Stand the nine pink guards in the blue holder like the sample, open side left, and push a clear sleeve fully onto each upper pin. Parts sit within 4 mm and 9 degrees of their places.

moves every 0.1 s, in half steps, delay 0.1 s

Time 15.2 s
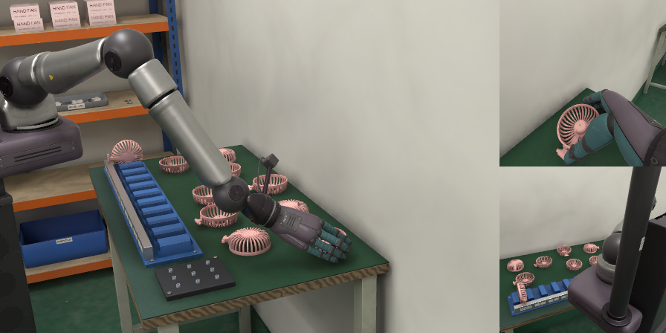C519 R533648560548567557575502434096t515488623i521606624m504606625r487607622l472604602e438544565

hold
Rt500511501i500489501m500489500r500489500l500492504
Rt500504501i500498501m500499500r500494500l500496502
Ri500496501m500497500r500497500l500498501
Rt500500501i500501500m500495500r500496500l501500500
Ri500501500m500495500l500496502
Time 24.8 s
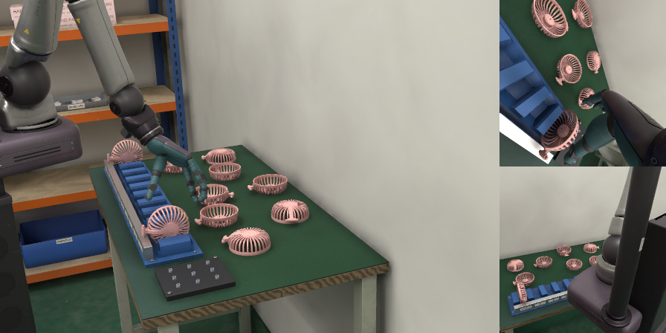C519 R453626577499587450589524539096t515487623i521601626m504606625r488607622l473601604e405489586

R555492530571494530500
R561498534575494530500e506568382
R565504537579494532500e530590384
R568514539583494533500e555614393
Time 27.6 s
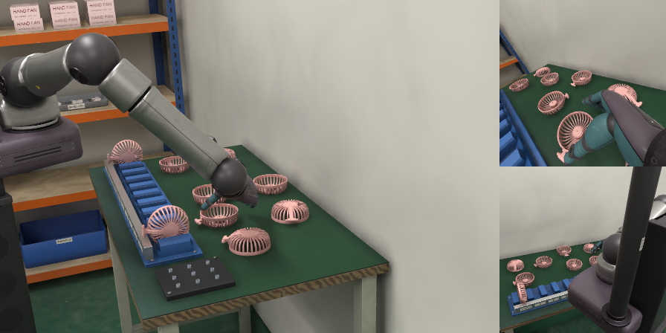C519 R478640600450567555575502567096t515487623i521601626m504606625r488607622l473601604e424544549

R487538513
R491524507
hold
hold
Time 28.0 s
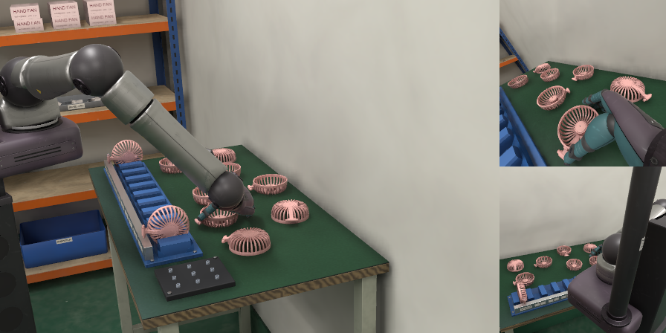C519 R476647603449566555575502567096t515487623i521601626m504606625r488607622l473601604e425549548

hold
hold
Rt500507502i500498500m500489500r500489500l500495502
Ri500498500
Rm500495500
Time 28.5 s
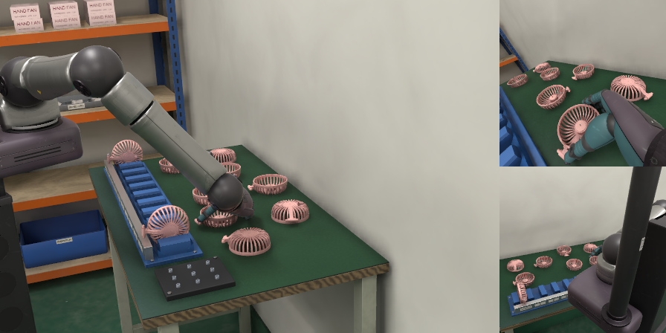C519 R476648603449566555575502567095t515490624i521599626m504601625r488601622l473597606e425549548

Rt500503501i500505499m500501500l499502499
Rt500508502i500502499m500501500
Rt500512503i500499500m500498500
Rt500513502i500495501m500496500
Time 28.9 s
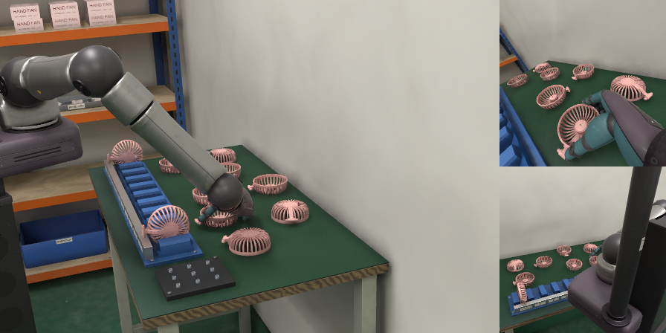C519 R475648603449566555575502567091t515493625i521600626m504598625r488596622l473593608e425549548

Rt500511502
Rt499511502i500495501
Rt500511502i499495501m500497500l499503499
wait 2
R496474500496500498500
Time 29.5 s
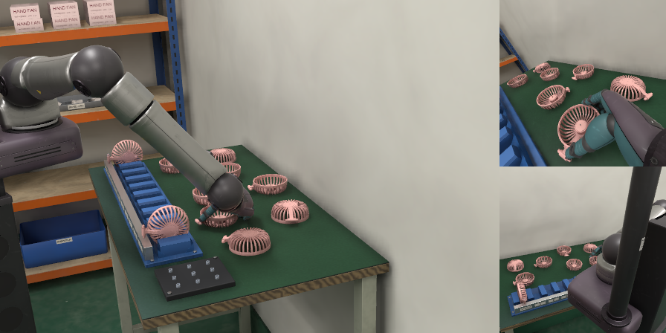C519 R476648603449566555575502567089t515494625i521599626m504597625r488596622l472595607e425549548

R490446499490502495500
R477412494467504485500
R457396489444506474500
R439400486423506464500
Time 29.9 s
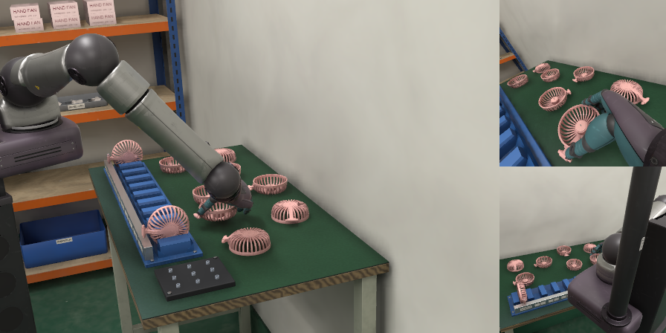C519 R475642602452571552575503566089t515494625i521598626m504597625r488596622l472596607e423540549

R427416482414508459500
R423436482410508458500
R424450480410508460500
R425466482413506465500
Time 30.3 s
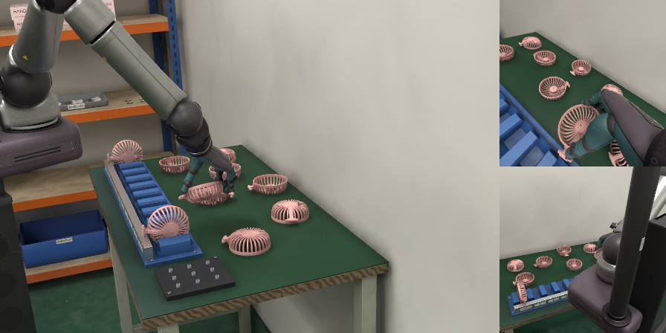C519 R466628598471594516580515558089t515494625i521598626m504597625r488596622l472596607e408506560

R431476485417506467500
R437486485425506470500
R443492486431506471500e513458662
R444502482434506473500e534488632
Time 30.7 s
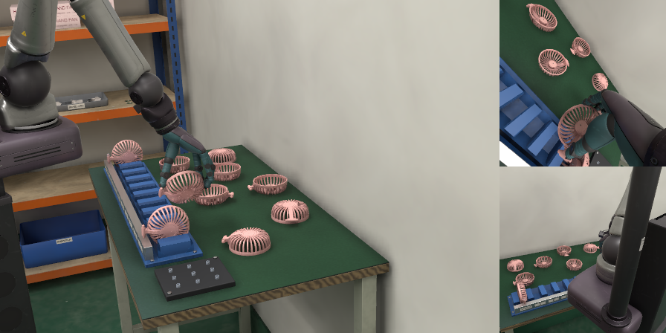C519 R455624594489595471586523546089t515494625i521598626m504597625r488596622l472596607e402488587

R442514480438506477500
R444526478447504484500
R454536481461502490500
R469530487477500494500
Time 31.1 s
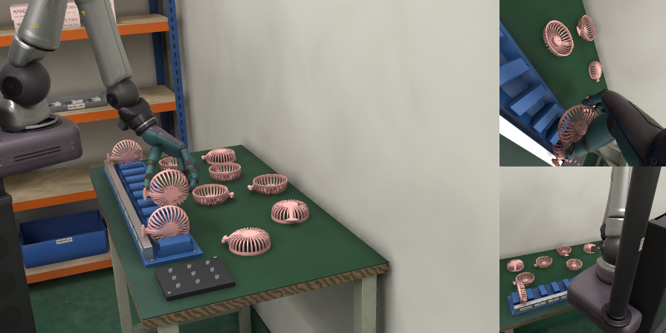C519 R446625590500582442591524535089t515494625i521598626m504597625r488596622l472596607e409488604

R483520492488500497500
hold
hold
hold
